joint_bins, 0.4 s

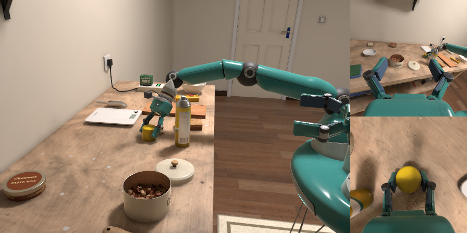R joints 3 69 35 16 57 111, 750 -120 910, 34 52 -78, 83 -56 0, 53. L joints 58 -25 144 87 73 54, 361 316 1187, 94 -34 -7, -32 -93 18, 96. Torso joints 528. Camera 528 835 1377, 12 -92 -38, -99 -13 2

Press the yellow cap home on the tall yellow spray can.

128 128 128 128 128 128 132 128 128 128 128 128 128 255 128
